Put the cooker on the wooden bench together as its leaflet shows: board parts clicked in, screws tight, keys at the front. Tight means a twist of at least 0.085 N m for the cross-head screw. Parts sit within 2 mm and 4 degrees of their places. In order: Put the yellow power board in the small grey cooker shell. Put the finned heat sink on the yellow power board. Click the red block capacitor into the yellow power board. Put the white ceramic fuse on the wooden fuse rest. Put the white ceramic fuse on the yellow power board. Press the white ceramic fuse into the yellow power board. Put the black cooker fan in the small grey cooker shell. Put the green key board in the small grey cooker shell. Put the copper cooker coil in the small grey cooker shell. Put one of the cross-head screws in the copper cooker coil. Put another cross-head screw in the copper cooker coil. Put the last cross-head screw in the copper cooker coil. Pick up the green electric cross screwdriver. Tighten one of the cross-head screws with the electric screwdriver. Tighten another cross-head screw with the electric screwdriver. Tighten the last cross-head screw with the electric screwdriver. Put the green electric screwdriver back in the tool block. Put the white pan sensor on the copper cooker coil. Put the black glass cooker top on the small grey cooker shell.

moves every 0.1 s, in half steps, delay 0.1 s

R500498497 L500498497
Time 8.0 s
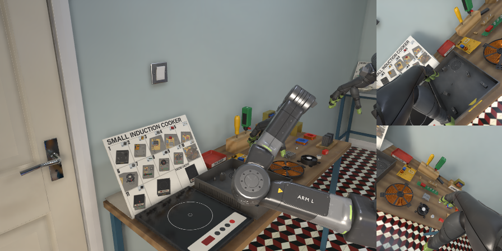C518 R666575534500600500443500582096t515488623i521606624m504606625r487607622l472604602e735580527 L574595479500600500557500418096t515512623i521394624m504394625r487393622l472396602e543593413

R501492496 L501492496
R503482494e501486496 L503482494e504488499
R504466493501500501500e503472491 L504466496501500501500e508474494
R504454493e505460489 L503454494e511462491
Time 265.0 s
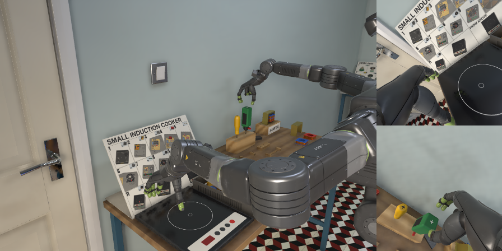C518 R582588624500600500427500568057t515512624i524584625m506584625r490540565l479539559e664547562 L486620440500600500570500429096t515512623i521394624m504394625r487393622l472396602e541560355

hold
hold
R506522500500502500500
R507544501500504500500
R507560501e507520504
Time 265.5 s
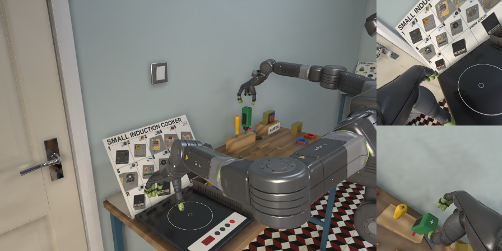C518 R583591624500600500428500569060t515509624i524584625m506584625r490540566l479539560e664549562 L486620440500600500570500429096t515512623i521394624m504394625r487393622l472396602e541560355

R503560500
R501558499
R503550500
R503528500
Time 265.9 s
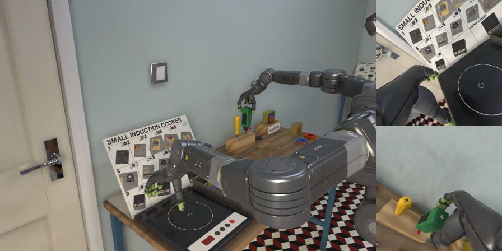C518 R583602624500600500428500570060t515509624i524584625m506584625r490540566l479539560e665552563 L486620440500600500570500429096t515512623i521394624m504394625r487393622l472396602e541560355

hold
hold
hold
Rt500506500i500495500m500495500
hold
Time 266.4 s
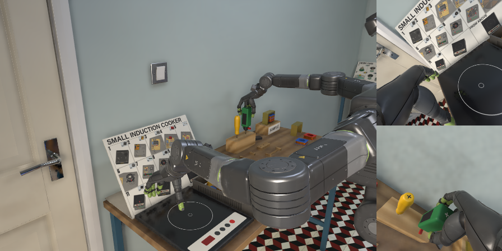C518 R583606624500600500428500570060t515509624i524584625m506584625r490540566l479539560e665554563 L486620440500600500570500429096t515512623i521394624m504394625r487393622l472396602e541560355

Ri500495500m500495500
Rt500504500i500495500m500495500
Rt500504500i500495500m500495500
Ri500495500m500495500
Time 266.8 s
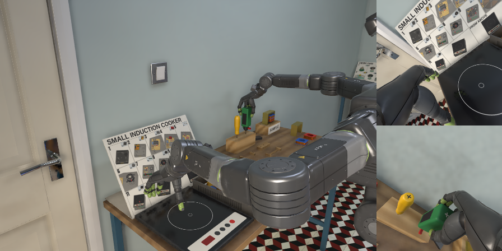C518 R583606624500600500428500570048t515515624i524578625m506578625r490540566l479539560e665554563 L486620440500600500570500429096t515512623i521394624m504394625r487393622l472396602e541560355

Rt500504500i500495500m500495500
Rt500504500i500495500m500495500
Rt500499500i500495500m500495500
Rt501506499i500498499m500497499
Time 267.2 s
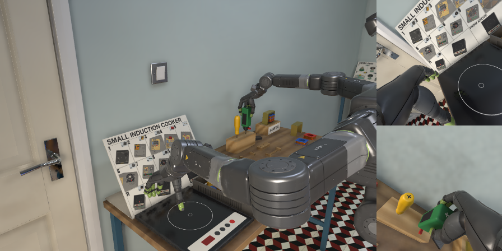C518 R583606624500600500428500570039t515518624i524573625m506573625r490540566l479539560e665554563 L486620440500600500570500429096t515512623i521394624m504394625r487393622l472396602e541560355

Rt502520496i499492498m500492497r500500497l500500498
Rt503534490i498487496m500487495l501500497
Rt503536488i498484496m500485494r500500497
Ri498482496m499483494r500500497l501501497
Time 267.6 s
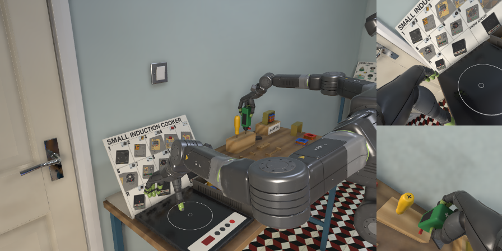C518 R583606624500600500428500570036t515520624i524571625m506571625r490540564l479539558e665554563 L486620440500600500570500429096t515512623i521394624m504394625r487393622l472396602e541560355

Rt503535489r500500497
Ri498482495r500500497l500500498
Rr500500497l500500498
R503488500
